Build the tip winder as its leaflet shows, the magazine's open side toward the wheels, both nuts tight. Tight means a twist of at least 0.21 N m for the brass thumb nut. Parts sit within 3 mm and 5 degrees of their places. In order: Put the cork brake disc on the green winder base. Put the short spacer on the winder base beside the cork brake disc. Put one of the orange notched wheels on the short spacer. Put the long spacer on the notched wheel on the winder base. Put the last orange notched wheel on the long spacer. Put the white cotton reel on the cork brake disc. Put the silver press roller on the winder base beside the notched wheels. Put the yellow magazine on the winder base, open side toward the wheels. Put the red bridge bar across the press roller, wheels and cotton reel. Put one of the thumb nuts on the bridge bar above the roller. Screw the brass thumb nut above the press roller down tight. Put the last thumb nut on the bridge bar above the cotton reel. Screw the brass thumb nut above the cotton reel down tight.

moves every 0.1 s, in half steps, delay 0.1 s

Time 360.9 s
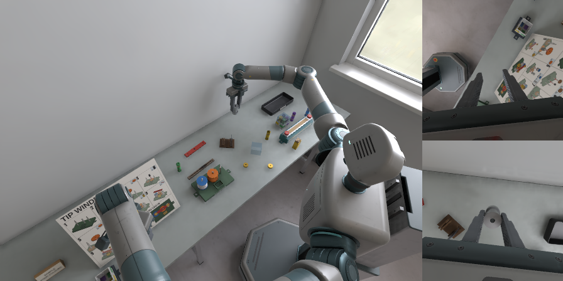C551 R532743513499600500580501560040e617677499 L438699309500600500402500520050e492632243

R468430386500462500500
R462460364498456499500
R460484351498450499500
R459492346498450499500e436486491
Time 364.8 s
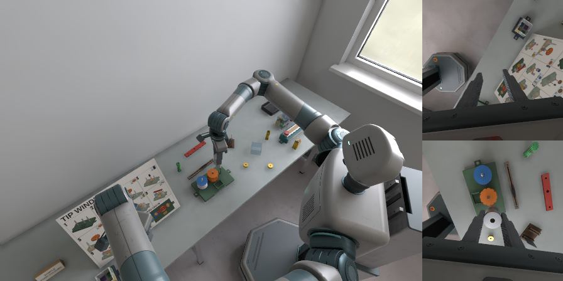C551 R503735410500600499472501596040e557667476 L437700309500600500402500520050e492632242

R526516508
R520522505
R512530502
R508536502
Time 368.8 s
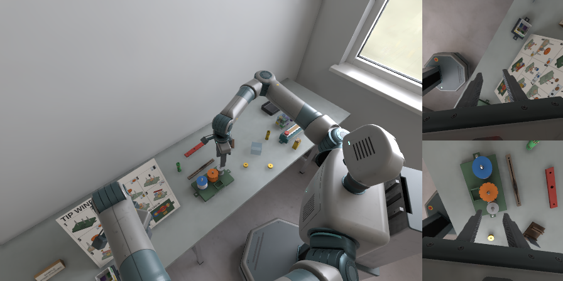C551 R507739411500600500472500596052e560670478 L437696309500600500402500520050e492631243

hold
hold
hold
L503498502
L505498503
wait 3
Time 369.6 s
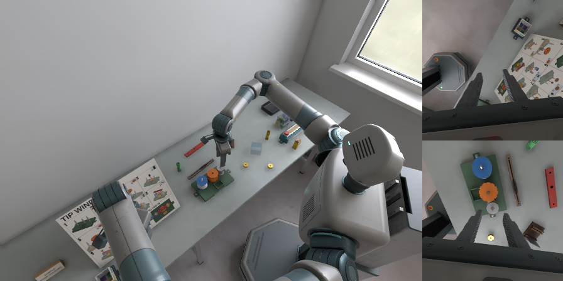C551 R507739411500600500472500596052e560670478 L438696309500600500402500520050e492631243

hold
B500501497
B500502490
B501505478
B502508466
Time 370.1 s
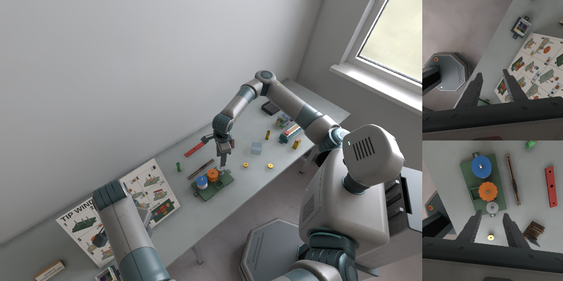C551 R508739412500600500473500596052e561670478 L437696311500600500402500521050e491630244

B502510454
B502512444
B503514436
B503516429
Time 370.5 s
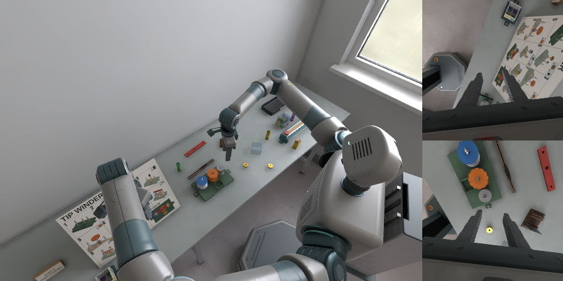C551 R516739422500600500485500599052e578670481 L434696329500600500406500533050e480631257

B503517423
B504518419
B504518417
B504518417
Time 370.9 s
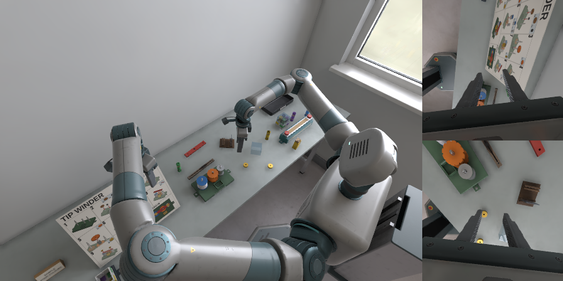C551 R535739435500600500506500600052e607670480 L434696363500600500415500552050e463631282

B504518418
B504517422
B503515428
B502514436
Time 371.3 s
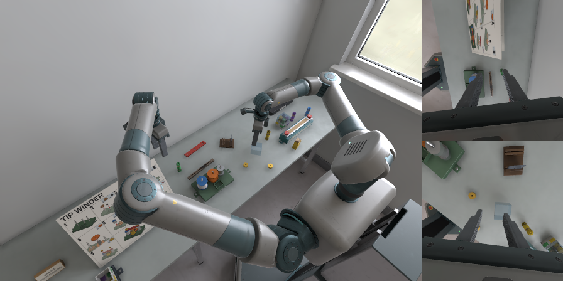C551 R557739446500600500529500596052e638670472 L443696398500600499429501571050e452630313

B502512444
B502510453
B502508464
B501506477
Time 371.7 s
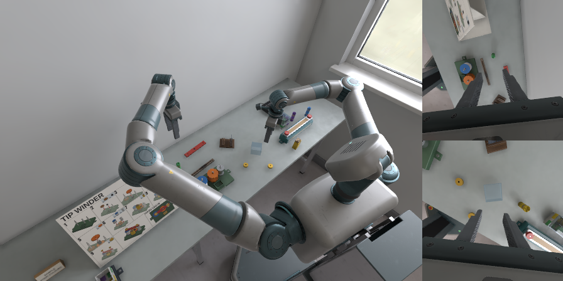C551 R574739449500600500545500589052e658670462 L454695421500600499442501581050e449630336

B500503489
hold
hold
hold
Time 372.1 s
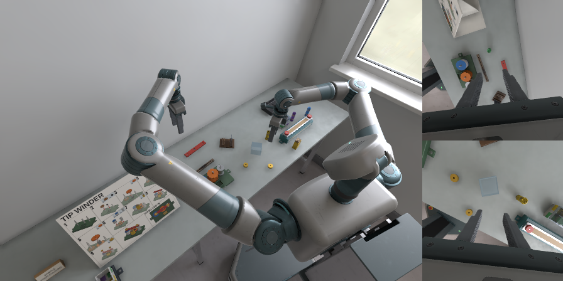C551 R578739450500600500549500587052e663670459 L457696427500600499446501584050e449630342

hold
hold
hold
hold
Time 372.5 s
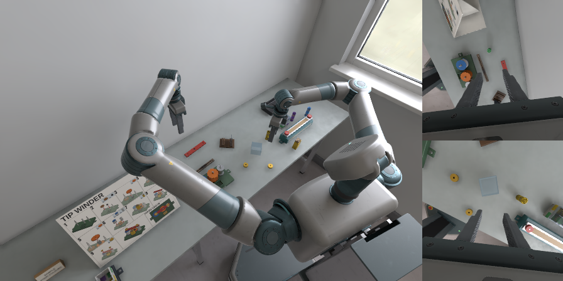C551 R579739450500600500549500587052e663670459 L457696427500600500445500584050e449631342

R524498502500504500508
R546498508500508500500
R581498516500514500500
R606498521500518500500
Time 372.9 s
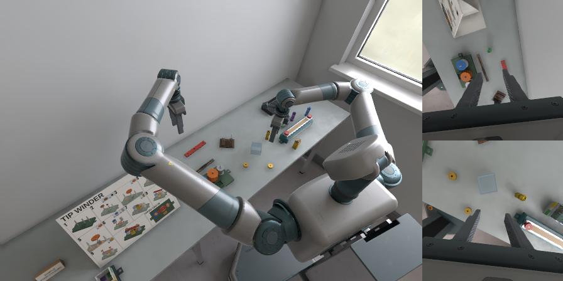C551 R582739451500600500550500586060e665670459 L457696427500600500445500584050e449630342

R626498525500520500500
R638498528500522500500e637508453
R645500529500524500500e637508444
R645504529500524500500e631512439
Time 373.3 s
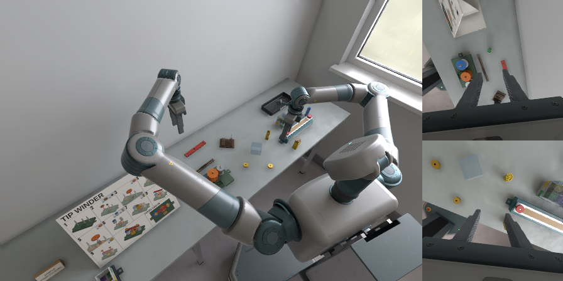C551 R600739455500600500559501581060e683671454 L457695427500600500445500584050e449631342

R626526525500522500500e610522443
R601552520501518498500
R567568512
R538568506
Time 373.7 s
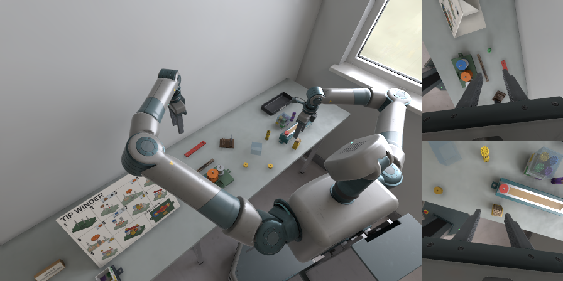C551 R619744459499600500568501573060e702674445 L457695427500600500445500584050e448631342

R518548501
R508528498
R503510499500500500500
R501502498
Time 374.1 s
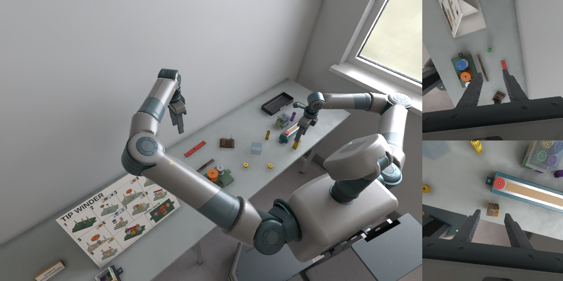C551 R622751460500600500569500572060e705678443 L457696427500600499445500584050e449631342

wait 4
R499498497
hold
hold
R499518497
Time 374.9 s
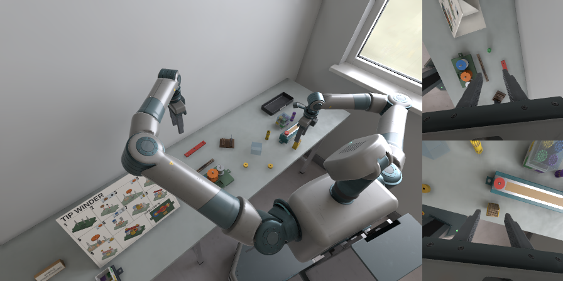C551 R622752460500600500569500572060e705678443 L457695427500600500445500584050e449631342

R499540497500498500500
R502566497500496500500
R504578498
R502572497500496500500
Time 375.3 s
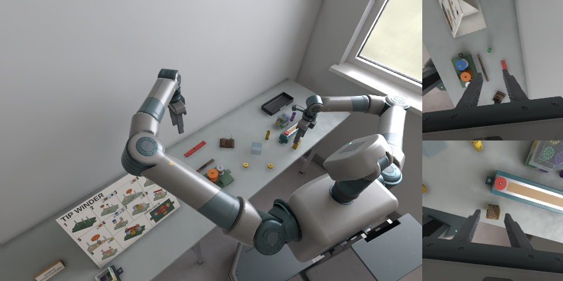C551 R622758460500600499568500573060e705680443 L457696427500600500445500584050e449631342

R502558497e493518505
R501536498502498501500e496508502
Re496502502
hold
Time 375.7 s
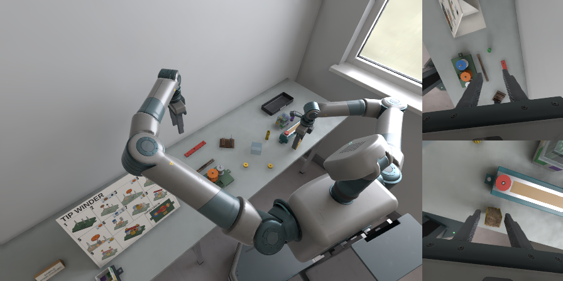C551 R622767459500600499567500574060e705684444 L457696427500600500445500584050e449631342

R501500498500500500468
hold
hold
hold
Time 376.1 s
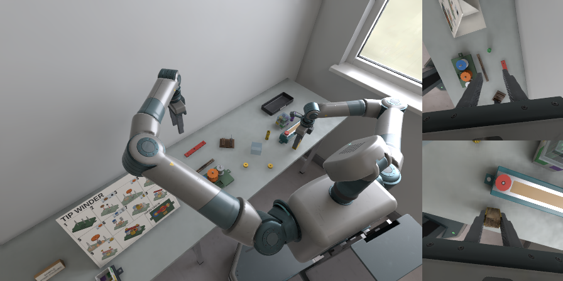C551 R622767459500600500567500574035e705684444 L457695427500600500445500584050e449631342

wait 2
R501476498
R501450498
R501412498
R499384497
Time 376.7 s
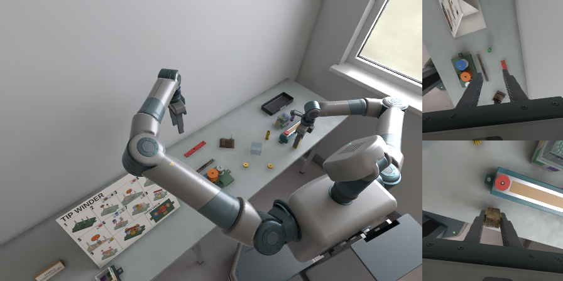C551 R623764460500600500567500574035e705683443 L457696427500600499445500584050e449631342

R494362494
R487356490e489434503
R461368476e465434517
R433390460500502500500
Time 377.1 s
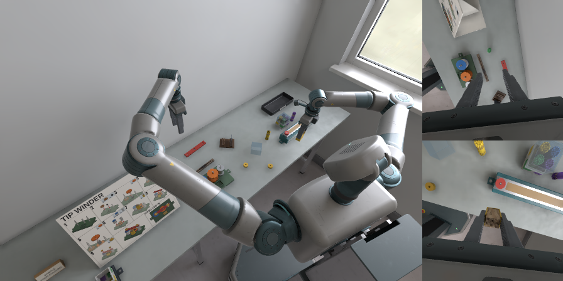C551 R621744459500600500567500574035e706676443 L457695427500600499445500584050e449631342

R402426442500504500500
R383460431
R370482424500504500500e366470558
R365494422500504500500e358476556
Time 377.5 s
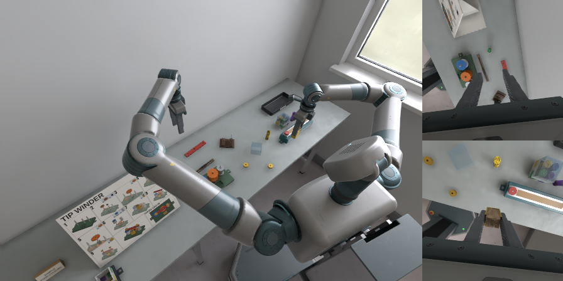C551 R607733451500600500568500573035e695668448 L457695427500600499445500584050e449631342

R364498419499506502500e353476548
R364498419499506502500e344480540
R366498420499506502500e340480531
R366498420499506502500e336482522
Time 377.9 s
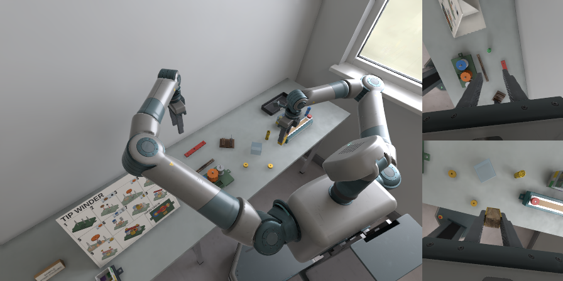C551 R587732439500600500570500571035e673664456 L457696427500600499445500584050e449631342

R366498420e336484513
R366498420499504502500e337488504
R363498421499504502500e337490495
R365498422499506502500e338494486
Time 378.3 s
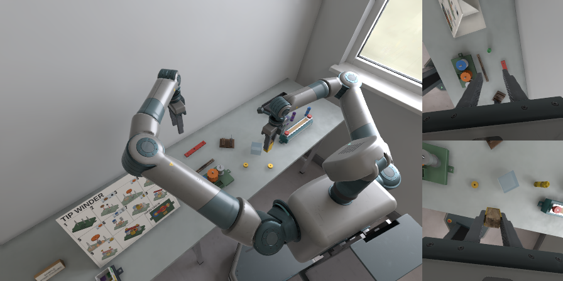C551 R566732428500600500572500569035e648660459 L457696427500600500445500584050e449631342

R365498422e343492478
R366498420501506503500
R366500420501506503500
R366498420
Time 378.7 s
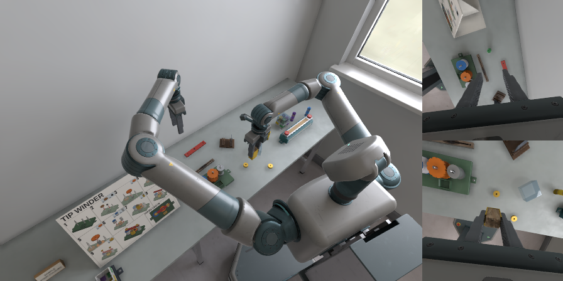C551 R545732416501600500574500567035e623659456 L457696427500600500445500584050e449631342

R368498421499506502500
R368498421
R368500421499506502500e363504429
R371506423
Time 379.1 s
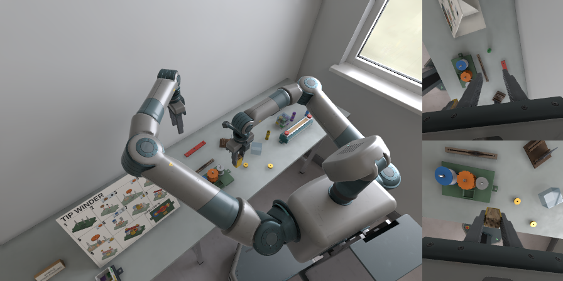C551 R525732404501600499576500565035e600659448 L457696427500600500445500584050e449631342

R386536433501504503500
R409570446501504503500
R444600466
R473612483
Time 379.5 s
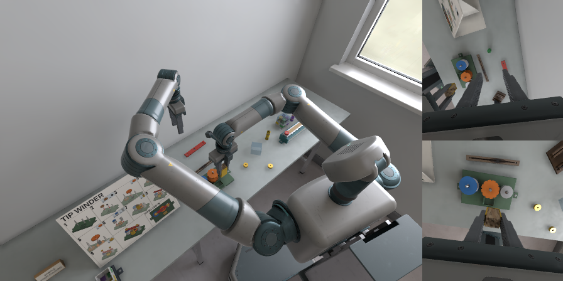C551 R507738394501600499578500563035e582661438 L457696427500600500445500584050e449631342

R492600493
R501580498
R501550498
hold
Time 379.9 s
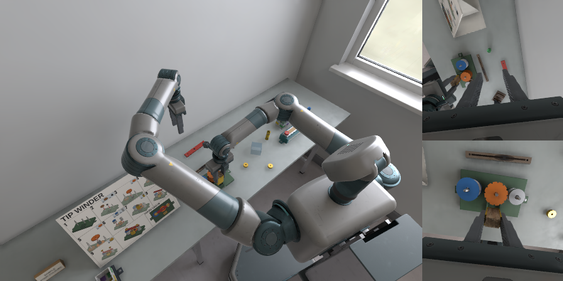C551 R505753393500600499578501563035e577671436 L457696427500600500446500584050e449631342

hold
R503500499
hold
hold
hold
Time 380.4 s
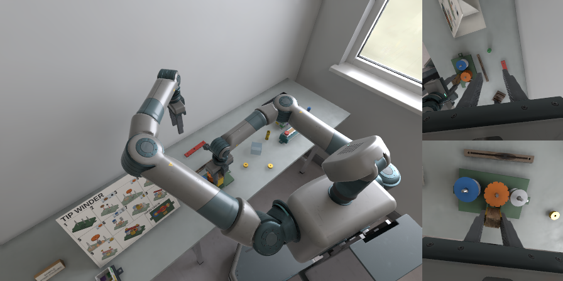C551 R505755393500600499578501563035e577673436 L457696427500600500445500584050e449631342

hold
R503498499
R504498500
hold
hold
R504498500
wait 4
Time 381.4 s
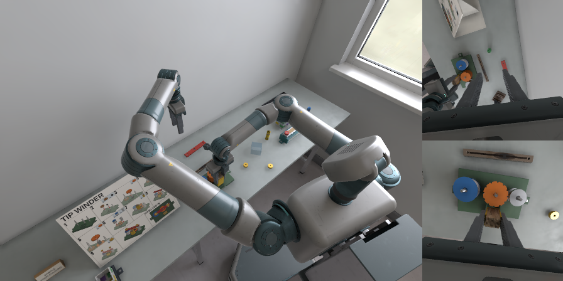C551 R505755393500600499578501563035e577673436 L457696427500600500445500584050e449631342

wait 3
R499498502
R498500503
R498504503
R499510502
R500516500
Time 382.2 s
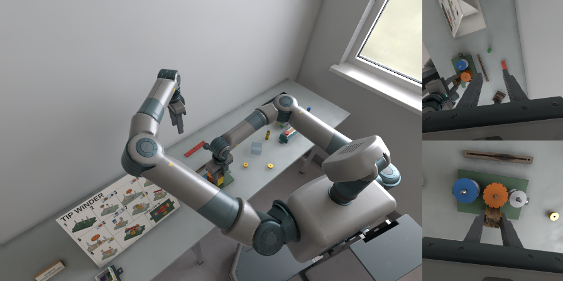C551 R505756393500600499578501563035e577673436 L457696427500600500445500584050e449631342

R501520498
R503522499
R503524499
R503522499
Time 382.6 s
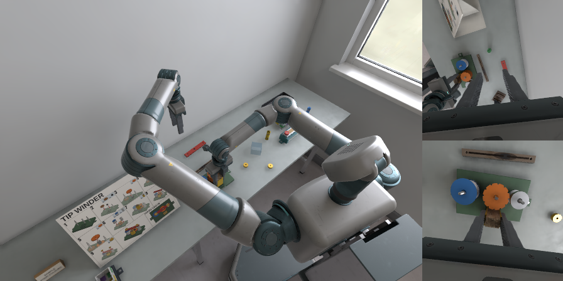C551 R505759393500600499578501563035e577675436 L457696427500600500445500584050e449631342

R503522499
hold
hold
hold
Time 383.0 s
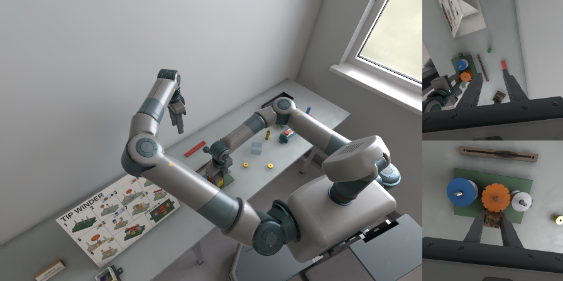C551 R505762394500600499578501563035e577678436 L457696427500600500445500584050e449631342

hold
hold
R503500499500500500513
hold
hold
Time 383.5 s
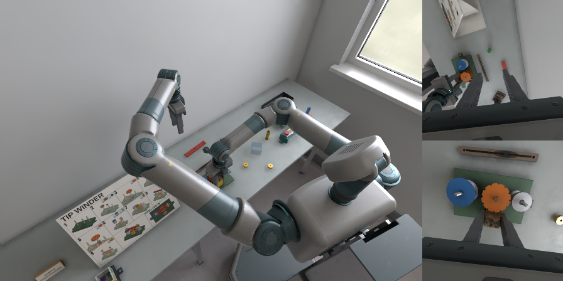C551 R505763394500600499578501563048e577678436 L457696427500600500445500584050e449631342

hold
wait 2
R501474498 L510516510500498500500
R503450499 L516538525500496500500
R503414499 L526568544500492500500
